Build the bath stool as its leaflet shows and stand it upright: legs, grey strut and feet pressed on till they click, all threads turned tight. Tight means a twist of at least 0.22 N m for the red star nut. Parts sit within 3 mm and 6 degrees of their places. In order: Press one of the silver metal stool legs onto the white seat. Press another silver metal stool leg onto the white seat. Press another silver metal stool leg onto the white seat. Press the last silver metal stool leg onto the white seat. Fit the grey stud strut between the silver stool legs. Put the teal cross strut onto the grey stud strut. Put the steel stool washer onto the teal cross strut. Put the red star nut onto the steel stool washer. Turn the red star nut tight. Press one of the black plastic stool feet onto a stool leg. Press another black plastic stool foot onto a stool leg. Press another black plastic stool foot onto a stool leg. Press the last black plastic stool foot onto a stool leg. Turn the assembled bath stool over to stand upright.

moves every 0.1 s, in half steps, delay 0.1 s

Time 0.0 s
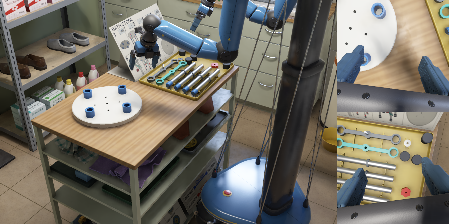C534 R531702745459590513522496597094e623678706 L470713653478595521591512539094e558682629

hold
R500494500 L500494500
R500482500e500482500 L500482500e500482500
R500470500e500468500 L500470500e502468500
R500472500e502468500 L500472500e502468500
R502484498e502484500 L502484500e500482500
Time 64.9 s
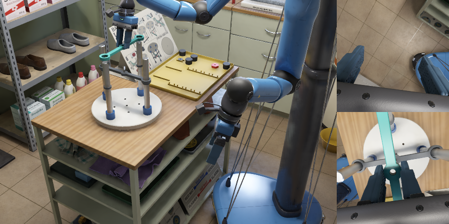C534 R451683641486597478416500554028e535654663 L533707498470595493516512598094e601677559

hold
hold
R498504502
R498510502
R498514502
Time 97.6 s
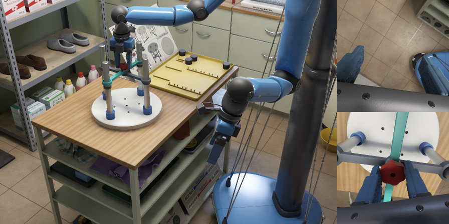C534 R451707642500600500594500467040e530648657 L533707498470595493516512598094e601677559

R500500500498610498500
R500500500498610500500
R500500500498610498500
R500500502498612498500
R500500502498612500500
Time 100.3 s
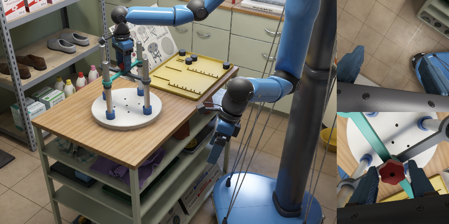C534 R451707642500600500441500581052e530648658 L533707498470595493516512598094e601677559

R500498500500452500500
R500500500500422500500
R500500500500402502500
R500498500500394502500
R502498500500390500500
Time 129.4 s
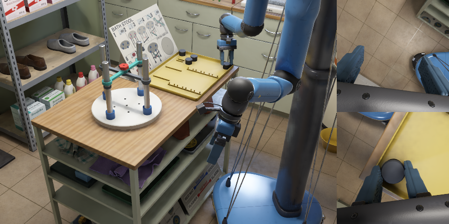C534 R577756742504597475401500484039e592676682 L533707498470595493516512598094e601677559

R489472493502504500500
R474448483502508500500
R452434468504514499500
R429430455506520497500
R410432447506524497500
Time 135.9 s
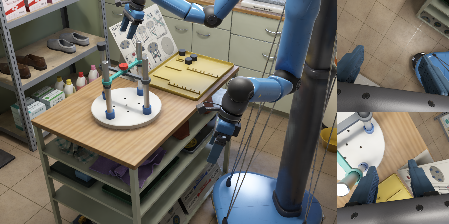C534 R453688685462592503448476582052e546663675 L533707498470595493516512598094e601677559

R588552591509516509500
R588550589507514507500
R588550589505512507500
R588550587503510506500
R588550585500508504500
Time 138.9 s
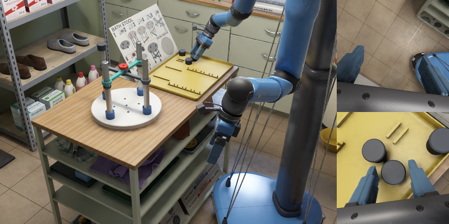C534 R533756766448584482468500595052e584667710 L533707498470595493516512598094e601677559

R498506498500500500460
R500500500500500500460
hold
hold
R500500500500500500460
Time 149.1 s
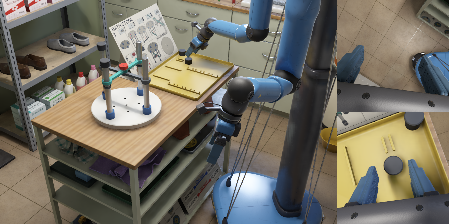C534 R528747755459584535566500576053e595677670 L533707498470595493516512598094e601677559

R491534509
R491532507
R493528505
R496520503
R498512502502500500460
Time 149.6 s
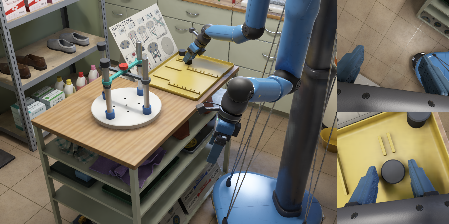C534 R526756757460584535565500576053e592677675 L533707498470595493516512598094e601677559

R498506502500500500460
R500500500500500500460
hold
R500500500500500500460
hold
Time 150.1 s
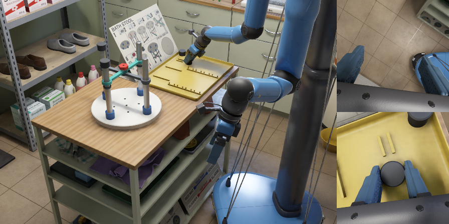C534 R525757757460584536565499576040e591677676 L533707498470595493516512598094e601677559

R500496498
R495476491500496500500
R486452480500494500500
R473434460500490498500
R460426445500484498500
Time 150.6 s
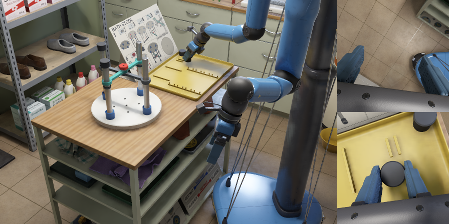C534 R523750754459584534563499578040e593677674 L533707498470595493516512598094e601677559

R450426429500478498500
R442428418500476498500
R436428414498474498500
R436430414498472500500
R436430416498470500500
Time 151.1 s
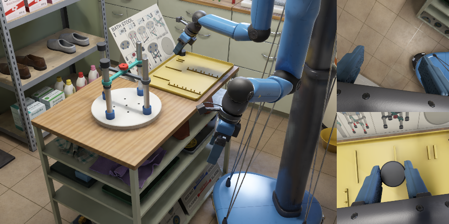C534 R508730733455585526545497589040e597677668 L533707498470595493516512598094e601677559

R436428414498470500500
R436426414496470500500
R438428414496470500500
R438426414498470500500
R438426412498468502500
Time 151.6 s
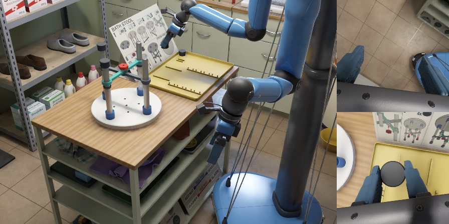C534 R491710710450586511519498598040e593677671 L533707498470595493516512598094e601677559

R439428410498468502500
R441428410498468502500
R443428408498466502500
R445430407498466502500
R449436409498468502500
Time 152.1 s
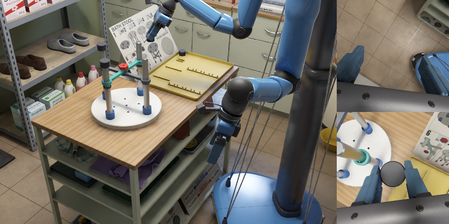C534 R475690685448585495489499599040e579675674 L533707498470595493516512598094e601677559

R454448416498472502500
R464470431498476502500
R474488448498482504500
R487498472500490502500
R497498492
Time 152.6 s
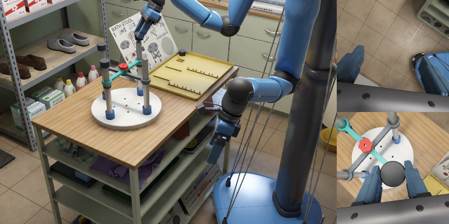C534 R465681666449584483468500595040e565672672 L533707498470595493516512598094e601677559

hold
hold
R500504502
R500510502498500500500
R500514502
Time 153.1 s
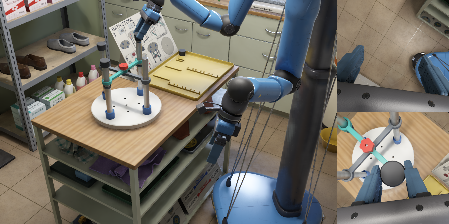C534 R465682666449584482467500594040e564672672 L533707498470595493516512598094e601677559

R500514502
R502518500
R502522500
R502526500
R500528500
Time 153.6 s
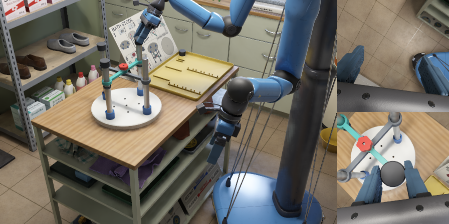C534 R465687666449584482467501594040e567672672 L533707498470595493516512598094e601677559

R500526500
R502528502
R502534502
R502538502
hold
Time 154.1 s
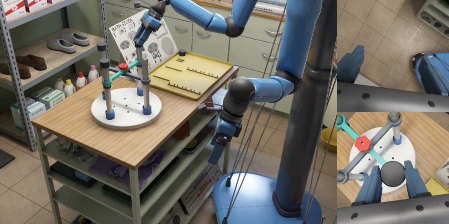C534 R465689666446582482467499594040e569673672 L534707498470595493516512598094e601677559

hold
R502518502
R502502502501500492513
R502500500
R502498500
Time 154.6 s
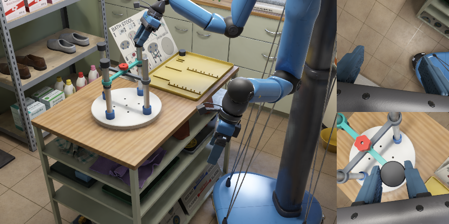C534 R465689666448583482467500594040e568673672 L533708498470595493516512598094e601677559

hold
hold
hold
R500496502
R507478507500502498500
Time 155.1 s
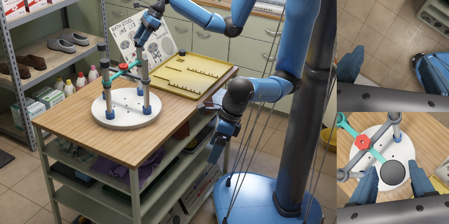C534 R465689666449584482467500594053e568673672 L534707498470595493516512598094e601677559

R520458517502504498500
R532464538504510499500
R539484561506518497500
R544510584509526495500
R548536603511530493500
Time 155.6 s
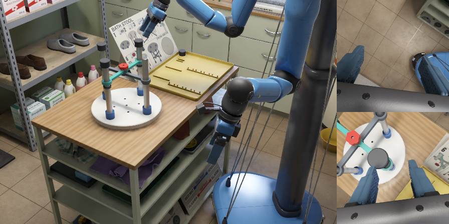C534 R472682677449585491477497597053e570673673 L533707498470595493516512598094e601677559

R551548611511532493500
R551552613511532493500
R551554613511532495500
R553554613508532497500
R555554614506530497500
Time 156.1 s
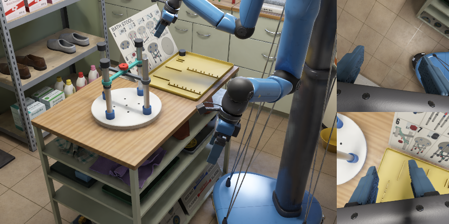C534 R487696707454588513507489599053e581676675 L533707498470595493516512598094e601677559

R553554613504528497500
R551556611502526496500
R551556611500524498500
R551558611498524498500
R549558609496522498500
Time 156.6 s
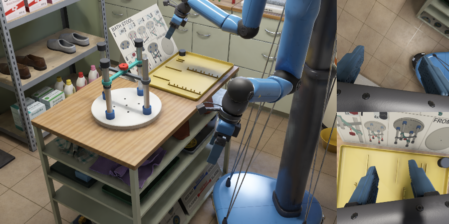C534 R501711738461589525531487594053e587676676 L533707498470595493516512598094e601677559

R549556609494520499500
R549556609492518499500
R549558607490516497500
R548558603488514497500
R539558591488512497500
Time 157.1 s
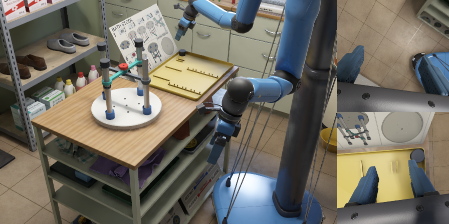C534 R515727767468592523546494588053e582674687 L533707498470595493516512598094e601677559

R531558574490508497500
R518560551492504499500
R508556529496504500500
R501532512
R500510504500500500500
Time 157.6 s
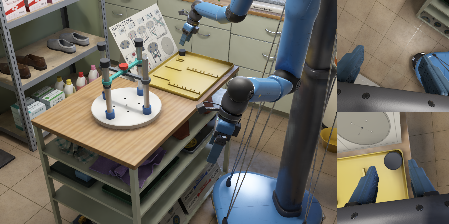C534 R521743782470594518552500586053e577669704 L533707498470595493516512598094e601677559

hold
hold
R494512499
R490526501
R490534503500500498500
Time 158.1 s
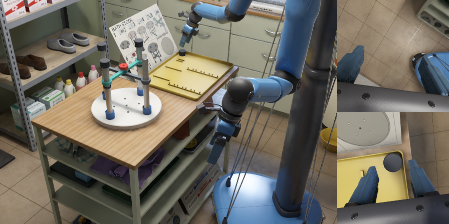C534 R520745783470594517551500586053e576668705 L533707498470595493516512598094e601677559

R489536505
R492536503
R494530503
R498520502
R500512502
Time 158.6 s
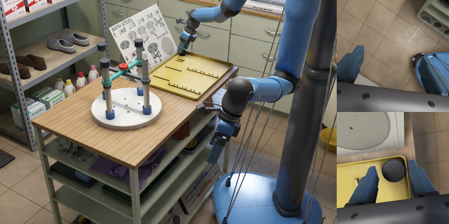C534 R518754784471594518551500586053e571664711 L533707498470595493516512598094e601677559

R500506500
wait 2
R500500500500500500460
R500500500500500500460
R500498500500500500460
hold
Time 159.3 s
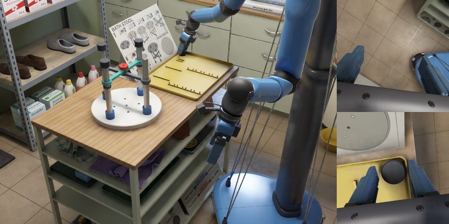C534 R517755784471594518551500586052e570663712 L533707498470595493516512598094e601677559

R500500500500500500460
R500500500500500500490
R500500500500500500490
R500500500500500500490
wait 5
R496476487500498500500
R492450469500494500500
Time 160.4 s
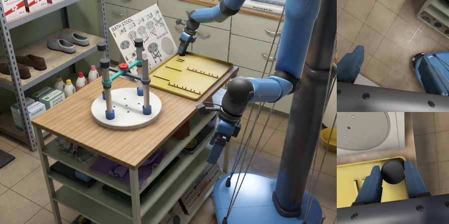C534 R517755784471594518551500586039e571663712 L533707498470595493516512598094e601677559

R487438444502490502500
R478434421502484502500
R472438400502480502500
R467444389500478502500
R466448385500478502500
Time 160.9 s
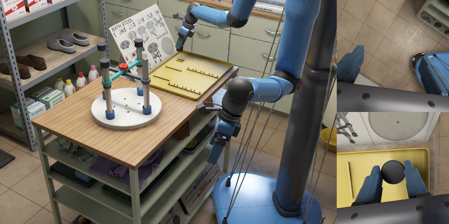C534 R513740766468593516541499591039e578672693 L533707498470595493516512598094e601677559

R466448385500476500500
R468446385500476500500
R468446383500476502500
R468446383500476502500
R468446383498476500500
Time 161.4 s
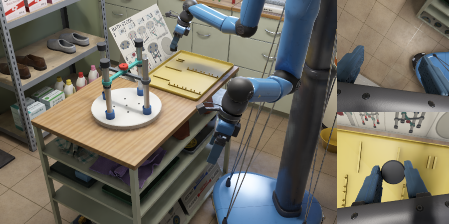C534 R504725735465593510521498598039e586676678 L533707498470595493516512598094e601677559

R466446383498474500500
R466448383500474500500
R468448383500476500500
R468446383498476500500
R468446383498474500500
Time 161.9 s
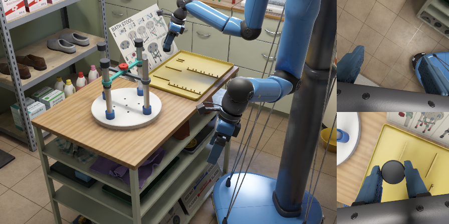C534 R495710703464593502498497600039e588677673 L533707498470595493516512598094e601677559

R468446383498474500500
R468446383498474498500
R468446383498474498500
R468448381498474500500
R468446381498474500500
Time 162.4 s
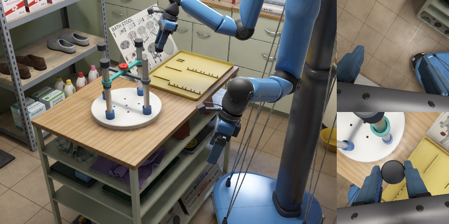C534 R487696672465594494475497597039e579675671 L533707498470595493516512598094e601677559

R468446383498474498500
R468446383498474498500
R470452387496476498500
R474460396496478500500
R478476417498482500500
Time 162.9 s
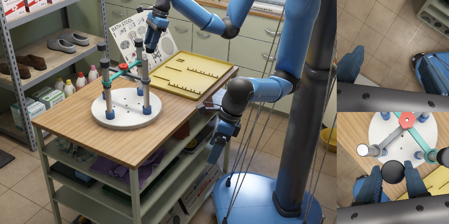C534 R478682640469594485453499588039e562670663 L533707498470595493516512598094e601677559

R485494440498486500500
R492500467498492500500
hold
hold
hold
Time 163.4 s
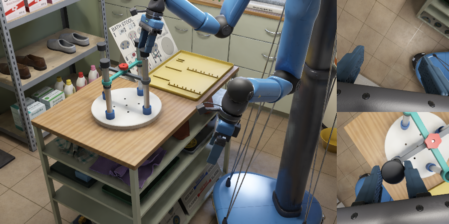C534 R475679626472594481444500583039e556667658 L533707498470595493516512598094e601677559

R500504502
R500510502
R502514502
R502514502
R500518502
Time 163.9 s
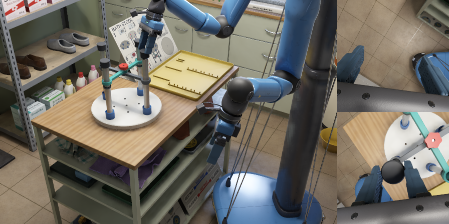C534 R475681626472594481444500583039e557667658 L533707498470595493516512598094e601677559

R500522500
R502524500
R502526500
R502524500
R502526502
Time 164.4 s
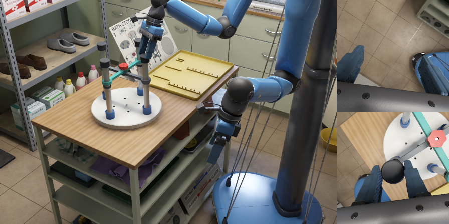C534 R474687626471594480444500583039e559669659 L533707498470595493516512598094e601677559

R502530502
R502534502
hold
hold
hold
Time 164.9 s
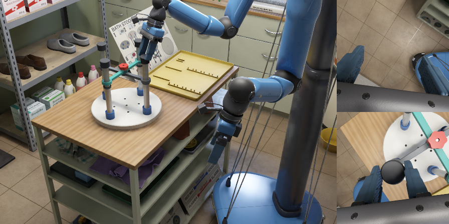C534 R474687626469593480444499583039e560669659 L534707498470595493516512598094e601677559

hold
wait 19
R502508502
R502492502503500494513
R500488502
hold
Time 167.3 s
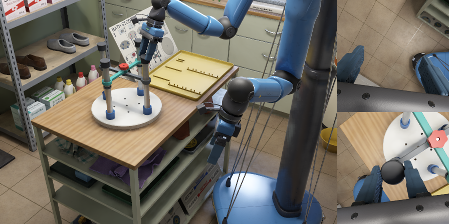C534 R475688626471594481444500583039e560669659 L533707498470595493516512598094e601677559

R504492500
R506494501
R506478501
R505460505
R503452504
